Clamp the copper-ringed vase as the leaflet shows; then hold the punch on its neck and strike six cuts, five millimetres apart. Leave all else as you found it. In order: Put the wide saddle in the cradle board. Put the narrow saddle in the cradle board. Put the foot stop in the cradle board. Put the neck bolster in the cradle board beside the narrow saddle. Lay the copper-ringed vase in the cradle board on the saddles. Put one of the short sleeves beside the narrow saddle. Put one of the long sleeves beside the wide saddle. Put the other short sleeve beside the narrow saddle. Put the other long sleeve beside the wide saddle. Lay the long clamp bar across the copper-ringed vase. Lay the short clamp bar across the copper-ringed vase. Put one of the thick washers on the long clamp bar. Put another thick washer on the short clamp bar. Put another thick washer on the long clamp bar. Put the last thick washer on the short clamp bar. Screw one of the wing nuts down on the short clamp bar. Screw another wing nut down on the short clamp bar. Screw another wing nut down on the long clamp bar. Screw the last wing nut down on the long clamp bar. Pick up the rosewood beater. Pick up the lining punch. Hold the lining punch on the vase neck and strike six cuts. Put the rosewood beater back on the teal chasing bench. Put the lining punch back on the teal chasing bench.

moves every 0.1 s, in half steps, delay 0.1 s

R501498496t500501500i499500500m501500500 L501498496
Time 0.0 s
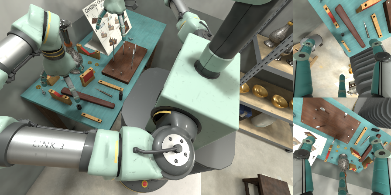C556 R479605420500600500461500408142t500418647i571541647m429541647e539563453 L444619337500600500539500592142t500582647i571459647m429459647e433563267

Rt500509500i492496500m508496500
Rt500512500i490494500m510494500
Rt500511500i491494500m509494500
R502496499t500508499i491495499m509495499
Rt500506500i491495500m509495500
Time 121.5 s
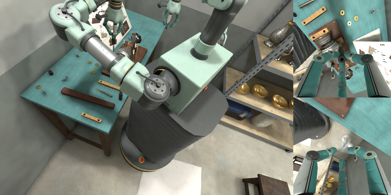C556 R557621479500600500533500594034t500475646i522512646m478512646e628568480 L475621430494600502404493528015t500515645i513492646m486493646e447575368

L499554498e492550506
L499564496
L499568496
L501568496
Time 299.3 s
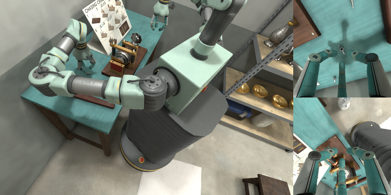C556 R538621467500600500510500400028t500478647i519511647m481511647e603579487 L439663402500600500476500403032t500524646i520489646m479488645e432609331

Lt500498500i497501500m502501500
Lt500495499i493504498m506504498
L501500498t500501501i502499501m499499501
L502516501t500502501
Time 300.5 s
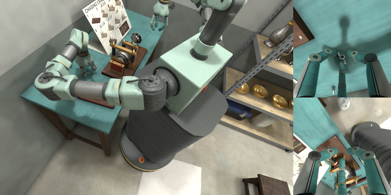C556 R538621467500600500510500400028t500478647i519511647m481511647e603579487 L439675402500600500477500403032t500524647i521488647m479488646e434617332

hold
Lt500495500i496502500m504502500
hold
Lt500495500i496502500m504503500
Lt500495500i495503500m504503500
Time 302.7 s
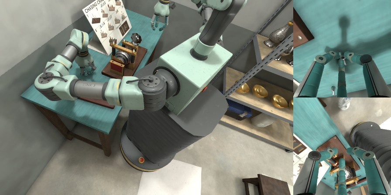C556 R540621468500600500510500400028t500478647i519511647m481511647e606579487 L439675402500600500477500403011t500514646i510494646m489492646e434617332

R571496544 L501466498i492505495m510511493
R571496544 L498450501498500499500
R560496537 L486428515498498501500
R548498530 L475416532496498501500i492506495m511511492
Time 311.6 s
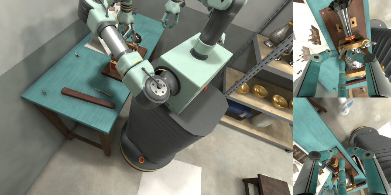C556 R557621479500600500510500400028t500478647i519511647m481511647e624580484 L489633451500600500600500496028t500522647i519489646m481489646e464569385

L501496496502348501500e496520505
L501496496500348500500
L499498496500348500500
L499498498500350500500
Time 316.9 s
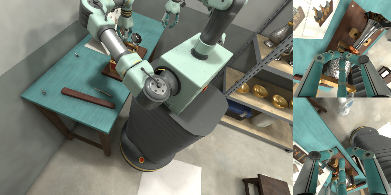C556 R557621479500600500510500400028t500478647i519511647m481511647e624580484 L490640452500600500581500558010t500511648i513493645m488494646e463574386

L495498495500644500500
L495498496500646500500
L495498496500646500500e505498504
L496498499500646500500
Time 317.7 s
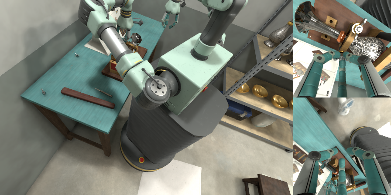C556 R557621479500600500510500400028t500478647i519511647m481511647e624580484 L490640451500600500555500417010t500511648i513493645m488494646e464571386

L498498501
hold
hold
L498492499t499487493i488504494m514507492
L498484501t500496498i496501498m505503498
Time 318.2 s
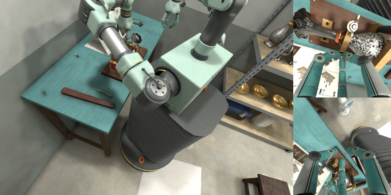C556 R557621479500600500510500400028t500478647i519511647m481511647e624580484 L490640451500600500548500412010t500511648i512493646m488494646e464571386

L498466499t500501500i501500500m499500500
L498452499502498501500t500502500i502499500m498499500
L499454498502486501500t500502499i503497500m498498499
L499474496500468500500t500503499i503497500m496497500
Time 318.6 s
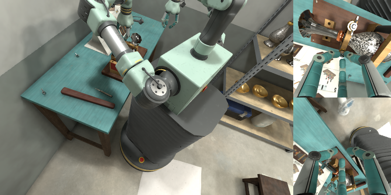C556 R557621480500600500510500400028t500478647i519511647m481511647e624580484 L489636451500600500548500412014t500514648i514493646m486494647e464569385

L499490496500428500500t500509499i506496500m494496500
L501496498500390500500i504497500m496497500
L501498498500362500500t500505500i502498501
L501498498500352500500t500501500
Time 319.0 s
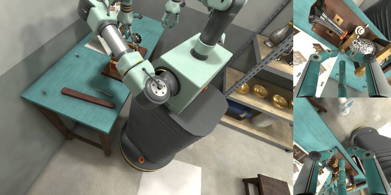C556 R557621479500600500510500400028t500478647i519511647m481511647e624580484 L489634451500600500581500441028t500522647i519489646m481490646e465567385

L501496496500350500500e498516506
L501496496500350500500
L501498496500350500500
L501498496500348500500
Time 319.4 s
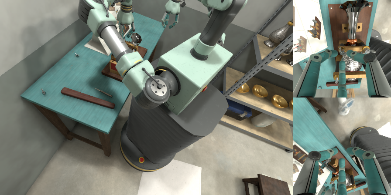C556 R557621479500600500510500400028t500478647i519511647m481511647e624580484 L489634451500600500597500524028t500522647i519489647m481490646e464569385

L499498496500348500500
L499496496500348500500
L499498496500350500500
L501498496500350500500e496522505
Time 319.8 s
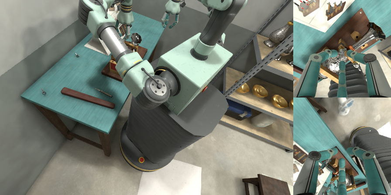C556 R557621479500600500510500400028t500478647i519511647m481511647e624580484 L489634451500600500543500590028t500522647i519489647m481490646e463570385

L501498498500350500500
L501498498500350500500
L499498498500348500500
L501498496500348500500
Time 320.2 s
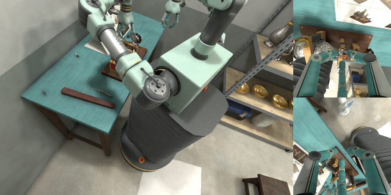C556 R557621479500600500510500400028t500478647i519511647m481511647e624580484 L489634451500600500459500591028t500522647i519489647m481490646e462573386

L501498496500348500500
L501496496500350500500e500526508
L501498496500350500500
L501498496500350500500
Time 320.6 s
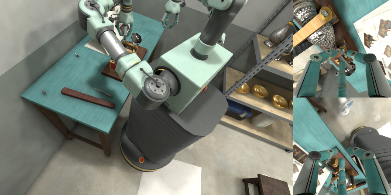C556 R557621479500600500510500400028t500478647i519511647m481511647e624580484 L489634451500600500403500526028t500522647i519489647m481490646e462576386

L501498496500350500500
L499498496500348500500
L501496496500348500500
L501498496500356500500
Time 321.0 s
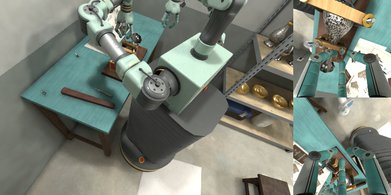C556 R557621479500600500510500400028t500478647i519511647m481511647e624580484 L489634451500600500418500442028t500522647i519489647m481490646e461581386

L501498496500398500500
L499498498500446500500
hold
hold
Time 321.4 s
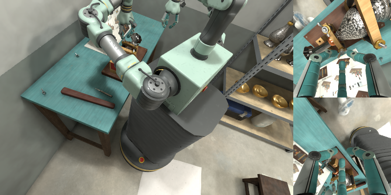C556 R557621479500600500510500400028t500478647i519511647m481511647e624580484 L489634451500600500461500408028t500522647i519489647m481490646e461584387

hold
L503510497500524500500
L503524497500542500500
L503534497500542500500
L501534496t500495500i496502500m503501500
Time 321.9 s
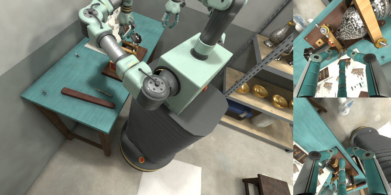C556 R557621479500600500510500400028t500478647i519511647m481511647e624580484 L490635451500600500452500412028t500522647i519489647m481490646e461584387

L499522496502510501500t500494500i496503500m504502500
Lt500494500i495503500
L501502496500502500500t500494499i495503499m504502500
L503498497500506500500t500500499i495503500m504502500
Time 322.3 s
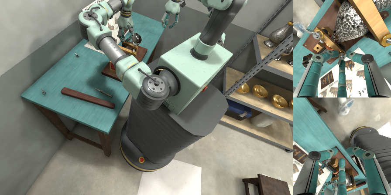C556 R557621479500600500510500400028t500478647i519511647m481511647e624580484 L489640451500600500443500418020t500517647i515491647m484491646e460587387

L502498499500522500500i495502500m504502500
L502498499500546500500i500499500m505502500
L501498496500582500500i501499499m506502499e503496503
L501498496500614500500m507502499
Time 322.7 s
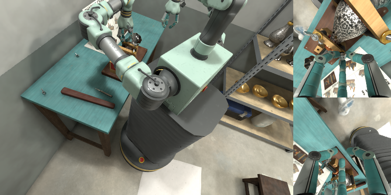C556 R557621479500600500510500400028t500478647i519511647m481511647e624580484 L489640451500600500434500425017t500517646i513493647m485494647e461586387

L502498494500634500500m508501499
L502498494500642500500m508501499
L502498494500644500500m509501499
L502498494500644500500t500501500m510502498
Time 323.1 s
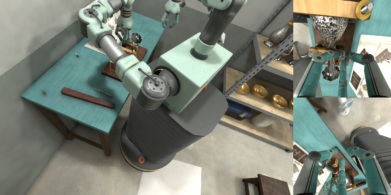C556 R557621479500600500510500400028t500478647i519511647m481511647e624580484 L489640452500600500401500485016t500517646i514491647m487496648e461583387

L500498494500644500500t500496498i494504497m512502494
L500498494500644500500t500491496i487508493m518505489
L498498493500646500500t500487494i482511489m523508485
L497496495500646500500
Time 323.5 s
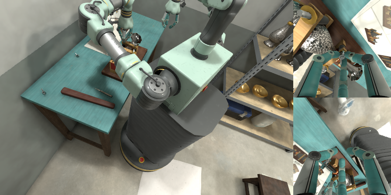C556 R557621479500600500510500400028t500478647i519511647m481511647e624580484 L490641452500600500422500563012t500515645i513492646m488499648e461579386

L497496495500644500500m522505488
L497496497499644502500m522504488
L497496497502644501500
L497496497502644501500m522503488
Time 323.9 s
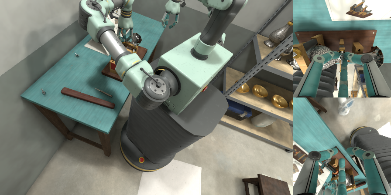C556 R557621479500600500510500400028t500478647i519511647m481511647e624580484 L490641451500600500495500600010t500513644i512492646m489501647e462576386

L497496497502644501500i485512490e504492501
L496496499502644501500
L498496499500646500500
L498496499500646500500
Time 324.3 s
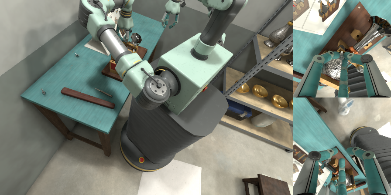C556 R557621479500600500510500400028t500478647i519511647m481511647e624580484 L490641451500600500571500571010t500513644i512491646m489501647e463574386

L498496499502646501500i485513490m522502488
L500496500502644501500
L500496500502644501500m523501488
L501496502500644500500
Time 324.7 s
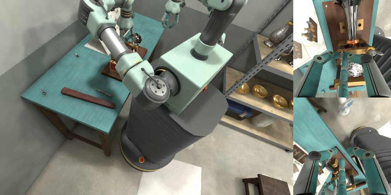C556 R557621479500600500510500400028t500478647i519511647m481511647e624580484 L489641451500600500600500495010t500513644i512492646m489501647e463572386

L502496501500646500500
L504496501500638500500
L504496501501600498500
Li485513489m523500488
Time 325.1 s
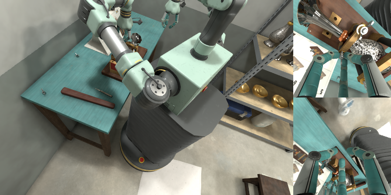C556 R557621479500600500510500400028t500478647i519511647m481511647e624580484 L489641451500600500564500423010t500513644i512492646m489501647e464570386

hold
hold
L506496500500502500500m523499488
hold
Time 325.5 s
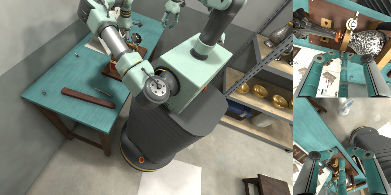C556 R557621479500600500510500400028t500478647i519511647m481511647e624580484 L489641451500600500544500410010t500513644i512492646m489501647e464570386

hold
hold
L504490499t500493497i488510493m517503492
L506482500t500498499i496504498m506500498
L507466498t500501500i501500500m499500500
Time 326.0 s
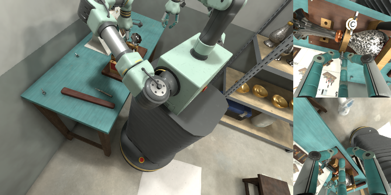C556 R557621479500600500510500400028t500478647i519511647m481511647e624580484 L489641451500600500544500410010t500513645i512492646m489500647e464569386

L505452497502498501500t500502500i502499500m499499500
L502456499502486501500t500503500i503498500m499498499
L499474498502468501500t500505500i505497500m498496499
L499490498500428500500t500505501m492492500e499512504
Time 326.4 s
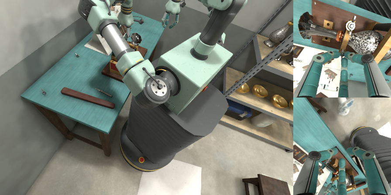C556 R557621479500600500510500400028t500478647i519511647m481511647e625580484 L490635451500600500545500411014t500515645i514492646m487500647e465566385

L499496498500390500500m494491500e497516503
L499498496500362500500t500503502i502499501
L501498496500352500500t500502501m499496500
L501498496502350501500
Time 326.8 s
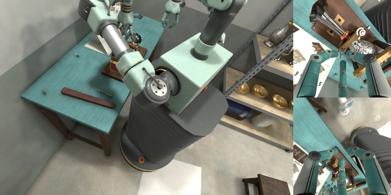C556 R557621479500600500510500400028t500478647i519511647m481511647e624580484 L489634451500600500584500446025t500520646i518490646m481491646e465567385

L501498496502350501500t500501500i501500500m500499500
L501498496500348500500
L499498496500348500500
L501498498501348498500
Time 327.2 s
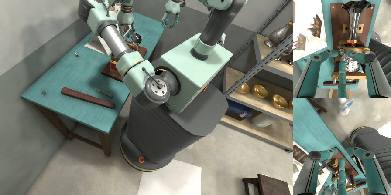C556 R557621479500600500510500400028t500478647i519511647m481511647e624580484 L490634451500600500596500530028t500522646i519489646m481490646e464568385

L501498496502350501500
L501496496502350501500
L499496496500350500500
L501496496500350500500
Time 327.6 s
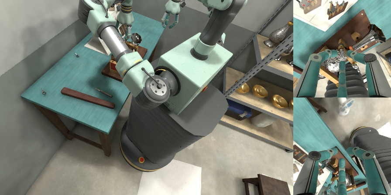C556 R557621479500600500510500400028t500478647i519511647m481511647e624580484 L490634451500600500538500592028t500522646i519489646m481489646e464570385

L501498498500348500500
L501498496500348500500e498524508
L501498496500348500500
L499498496500350500500
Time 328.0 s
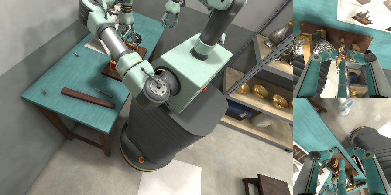C556 R557621479500600500510500400028t500478647i519511647m481511647e624580484 L490634451500600500453500588028t500522646i519489646m481489646e463572386

L499498498500350500500
L499498498500350500500
L501496496502348501500
L501498496500348500500
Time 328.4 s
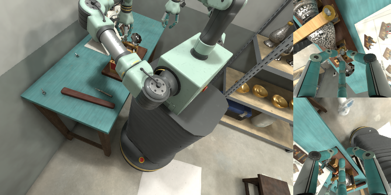C556 R557621479500600500510500400028t500478647i519511647m481511647e624580484 L489634451500600500402500521028t500522646i519489646m481489646e462575386

L501498496500350500500
L501498498500350500500
L501498496500358500500e500528506
L501498496500398500500
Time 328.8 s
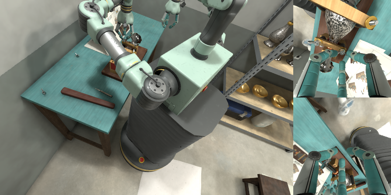C556 R557621479500600500510500400028t500478647i519511647m481511647e624580484 L490634451500600500422500438028t500522646i519489646m481489646e462578386

L499498496500444500500
hold
hold
hold
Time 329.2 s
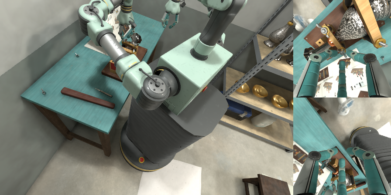C556 R557621479500600500510500400028t500478647i519511647m481511647e624580484 L489634451500600500457500410028t500522646i519489646m481489646e461581387

L501506498502472501500
L501516498502446501500
L501530498500446500500
L501536496500468500500t500496500i497502500m504502500
